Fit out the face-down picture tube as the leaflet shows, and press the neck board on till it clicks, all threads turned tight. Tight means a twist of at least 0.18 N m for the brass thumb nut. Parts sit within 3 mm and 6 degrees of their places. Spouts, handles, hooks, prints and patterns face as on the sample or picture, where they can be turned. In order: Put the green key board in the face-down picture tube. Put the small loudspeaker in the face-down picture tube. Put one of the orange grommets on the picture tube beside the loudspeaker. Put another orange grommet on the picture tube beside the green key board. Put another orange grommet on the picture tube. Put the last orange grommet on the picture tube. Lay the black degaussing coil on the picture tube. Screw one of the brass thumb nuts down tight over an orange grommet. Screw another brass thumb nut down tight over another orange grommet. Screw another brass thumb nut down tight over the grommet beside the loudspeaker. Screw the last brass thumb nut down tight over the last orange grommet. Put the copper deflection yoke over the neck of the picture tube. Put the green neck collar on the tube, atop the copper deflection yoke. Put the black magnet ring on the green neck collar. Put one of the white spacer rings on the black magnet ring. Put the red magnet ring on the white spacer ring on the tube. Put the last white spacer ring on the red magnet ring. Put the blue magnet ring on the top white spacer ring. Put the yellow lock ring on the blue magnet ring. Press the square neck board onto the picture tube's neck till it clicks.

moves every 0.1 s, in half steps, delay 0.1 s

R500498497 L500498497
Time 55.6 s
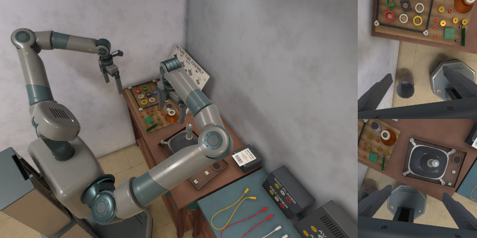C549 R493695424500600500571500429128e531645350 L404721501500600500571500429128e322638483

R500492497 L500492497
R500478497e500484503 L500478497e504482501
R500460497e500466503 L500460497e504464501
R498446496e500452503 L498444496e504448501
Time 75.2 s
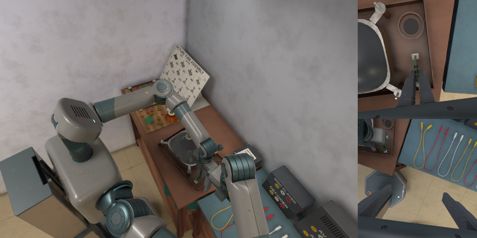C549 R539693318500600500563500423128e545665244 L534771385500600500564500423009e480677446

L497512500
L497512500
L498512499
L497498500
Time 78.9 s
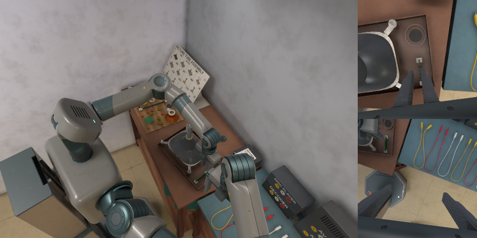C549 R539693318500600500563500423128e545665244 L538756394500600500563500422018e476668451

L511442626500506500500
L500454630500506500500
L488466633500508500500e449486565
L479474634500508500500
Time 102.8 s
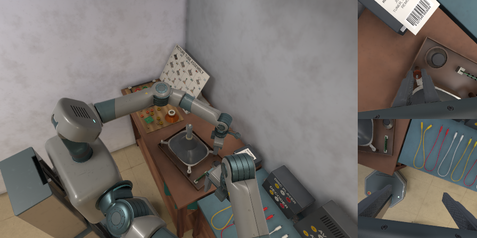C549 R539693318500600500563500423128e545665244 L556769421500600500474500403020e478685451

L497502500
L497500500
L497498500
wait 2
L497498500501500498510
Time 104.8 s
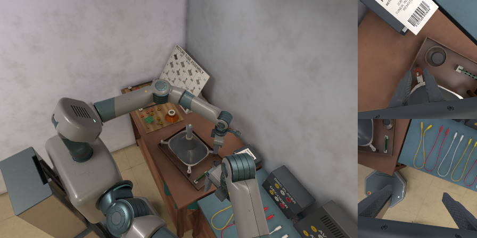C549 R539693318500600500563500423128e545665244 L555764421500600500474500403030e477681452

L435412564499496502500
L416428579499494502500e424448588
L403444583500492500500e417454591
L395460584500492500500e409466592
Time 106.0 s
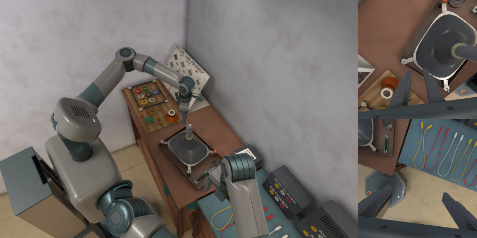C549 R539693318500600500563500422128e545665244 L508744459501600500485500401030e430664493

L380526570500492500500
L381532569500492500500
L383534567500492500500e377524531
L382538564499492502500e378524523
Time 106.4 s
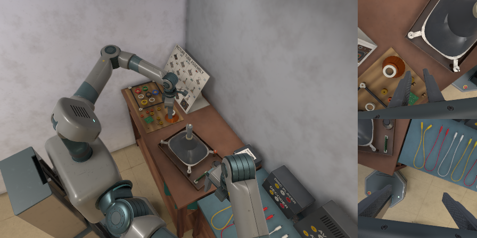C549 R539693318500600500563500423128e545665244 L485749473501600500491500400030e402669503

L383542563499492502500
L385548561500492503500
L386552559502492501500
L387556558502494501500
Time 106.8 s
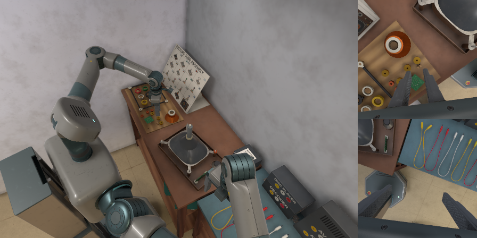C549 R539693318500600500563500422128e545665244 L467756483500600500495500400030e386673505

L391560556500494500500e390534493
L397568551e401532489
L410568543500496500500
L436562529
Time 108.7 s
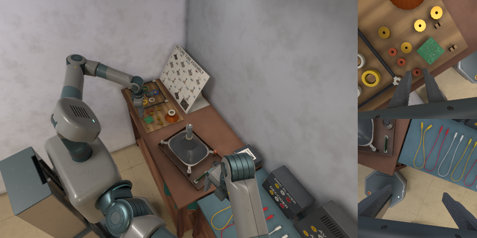C549 R539693318500600500563500423128e545665244 L440777497500600500500500400030e359683503

L498524499
hold
L497506500
hold
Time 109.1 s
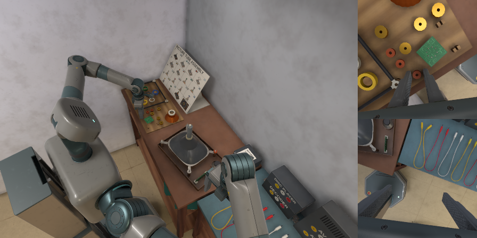C549 R539693318500600500563500423128e545665244 L440781497500600500500500400030e360685503

L498498499500500500485
hold
hold
hold
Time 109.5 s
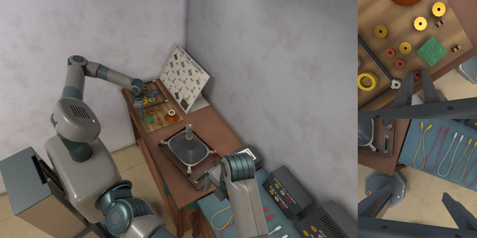C549 R539693318500600500563500423128e545665244 L440781497500600500500500400020e360685503

L498500499500500500492
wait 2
L499486502
L498472499
L502450487
L507438468e500474500
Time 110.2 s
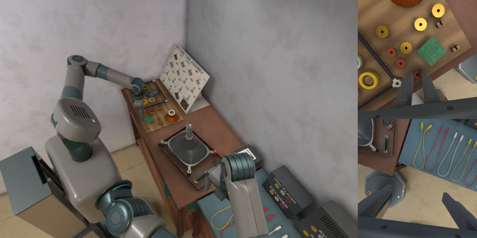C549 R539693318500600500563500423128e545665244 L440779497500600500500500400020e359684503

L515434436e518474503
L525440409e540470507
L535450389
L540460383
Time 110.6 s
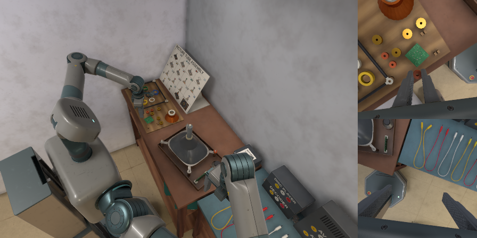C549 R538692318500600500563500422128e545665244 L444767483500600500500500400020e364679503

L546468382
L550472383
L554476381e622478504
L559476381
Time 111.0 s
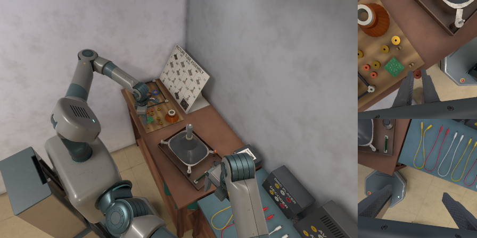C549 R539693318500600500563500423128e545665244 L451762465500600500500500400020e376677505

L562478384
L565482386
L568484389
L570486390e646484462
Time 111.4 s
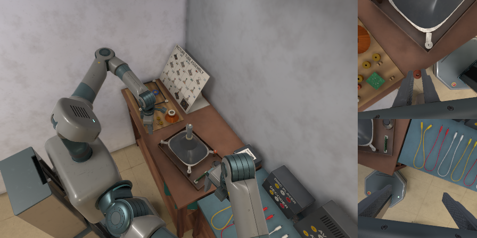C549 R539693318500600500563500423128e545665244 L463759445499600500500500400020e401673503

L573486392
L576488395
L579488397
L584490401
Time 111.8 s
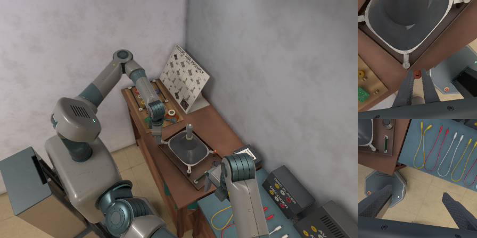C549 R539693318500600500563500423128e545665244 L476757426499600500500500400020e427670496

L586492405e619496424
L588494406e610498423
L591496408e603502419
L594498411e596506415
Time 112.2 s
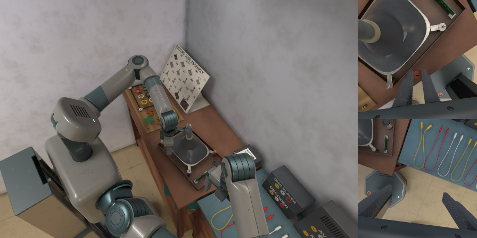C549 R539693318500600500563500423128e545665244 L494756407499600500500500400020e453669479

L596500415
L597504420
L589512431
L575522446
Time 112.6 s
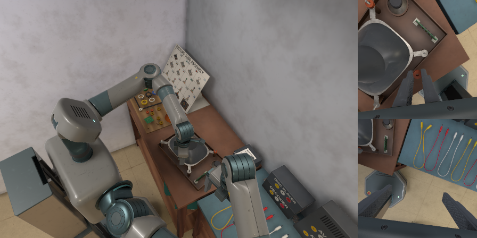C549 R539693318500600500563500422128e545665244 L511757393499600500500500400020e468672464

L548528469
L522528487
L507518498
hold
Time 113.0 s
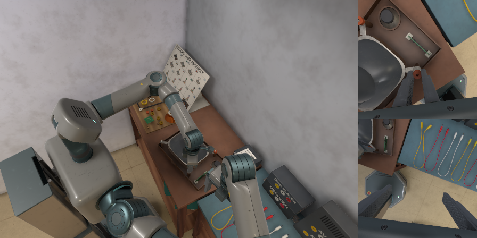C549 R539693318500600500563500423128e546665244 L517761389499600500500500400020e472675459

L497502500
hold
hold
hold
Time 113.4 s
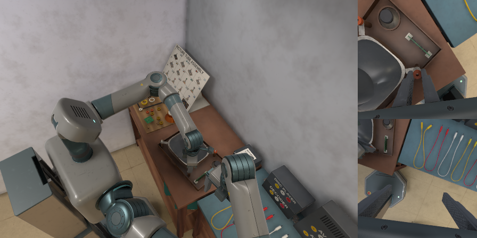C549 R539693318500600500563500422128e545665244 L517762389500600500500500400020e472676459

hold
L496498502
L494498501
hold
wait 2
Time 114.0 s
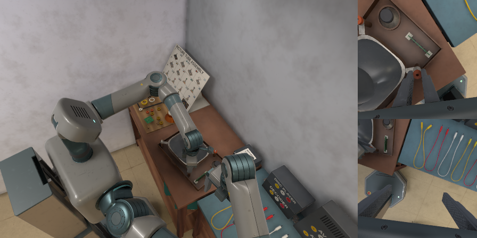C549 R539693318500600500563500423128e545665244 L517762389500600500500500400020e472676459

L497504500
L499510502
L497518500
L497522500
L497526500
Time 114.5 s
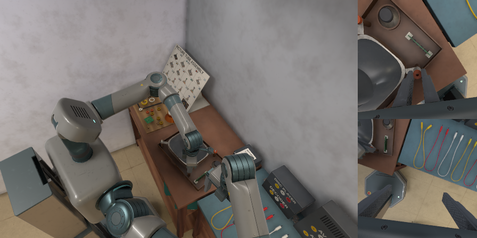C549 R539693318500600500563500423128e546665244 L517764389500600500500500400020e472677459

L497528500
L497526500e506510492
L497520500e505508494
L497510500e502504497
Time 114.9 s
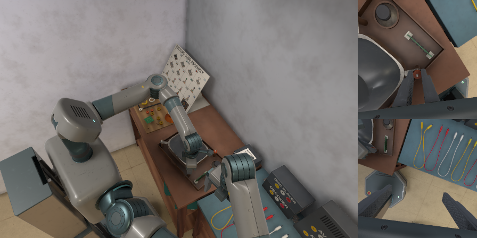C549 R539693318500600500563500423128e546665244 L517768389500600500500500400020e472680458

L497504500e502506497
L497502500e502506497
L497498500
hold
hold
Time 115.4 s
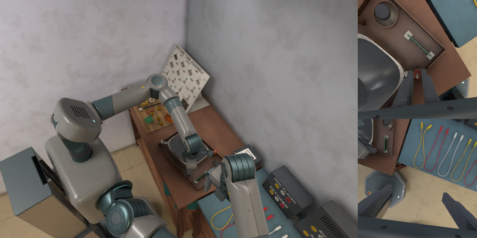C549 R539693318500600500563500423128e545665244 L517769389500600500500500400020e473680458

hold
L497498500500500500510
hold
hold
hold
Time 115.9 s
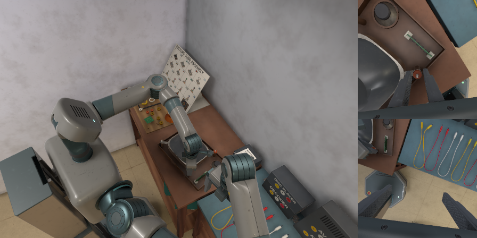C549 R539693318500600500563500423128e545665244 L517769389500600500500500400030e473680458

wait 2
L497482500
L496464502
L486444505
L470434510
L443436530
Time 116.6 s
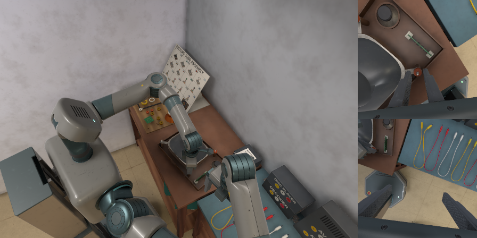C549 R539693318500600500563500423128e545665244 L517764389500600500500500400030e472677459

L419444552500498500500
L405460574
L402472584e416472582
L405484594502498501500
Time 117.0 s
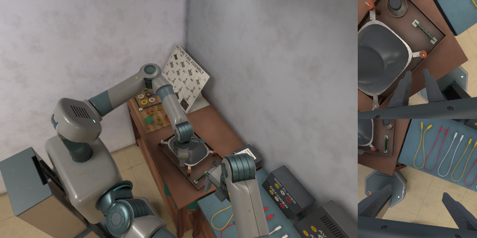C549 R539693318500600500563500423128e545665244 L503754399500600500501500400030e459669473

L410492597502496501500
L415498604
L420502607
L425506611499498502500
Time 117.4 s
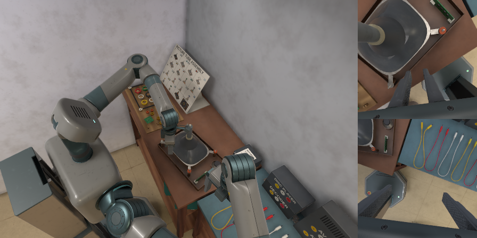C549 R539693318500600500563500422128e545665244 L489753414501600500502500400030e445667484

L428510613499496502500e371510569
L431514616
L434516615502496501500
L437518615
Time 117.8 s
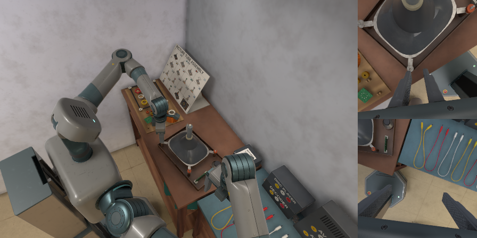C549 R539693318500600500563500423128e545665244 L477754433500600499504499400030e423669497

L438520616
L441522619502498501500e375516527
L444524618
L447526621502496501500
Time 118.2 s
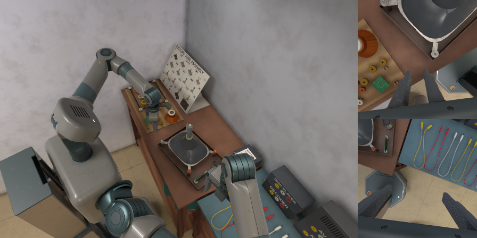C549 R539693318500600500563500422128e545665244 L467758454500600499505499400030e400673504

L450528620
L452532621501496498500
L453534620
L456536619e434518495
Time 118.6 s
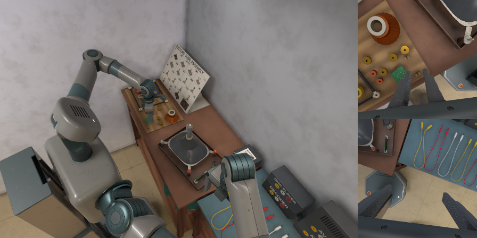C549 R539693318500600500563500423128e545665244 L458763475500600499507499400030e381677505

L460538617503498500500
L463540612
L467542600502498501500
L475540574
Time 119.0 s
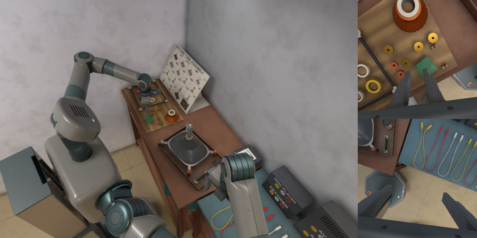C549 R539693318500600500563500422128e545665244 L450771498500600499508499400030e368682504

L485532546
L492520521
hold
hold
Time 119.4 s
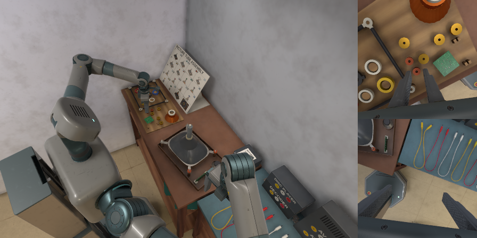C549 R539693318500600500563500422128e545665244 L448776506499600499509499400030e367684504

hold
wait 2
L500498497
L501498496
hold
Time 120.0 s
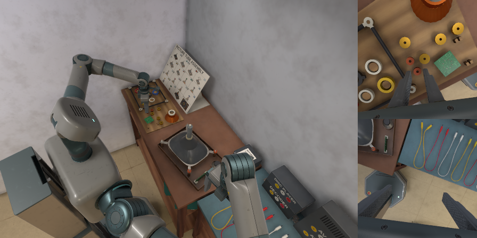C549 R539693318500600500563500423128e545665244 L448776506500600500509500400030e366684504

hold
hold
L500508500
L500518500
L500526500
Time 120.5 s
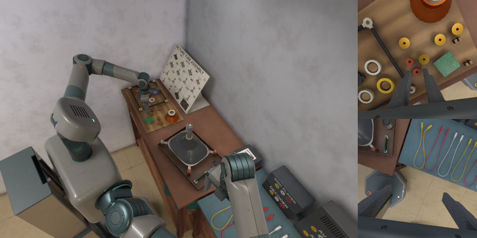C549 R539693318500600500563500423128e545665244 L448777506500600500509500400030e367684504

L498524499
L498516499
L498506499501500498500
hold
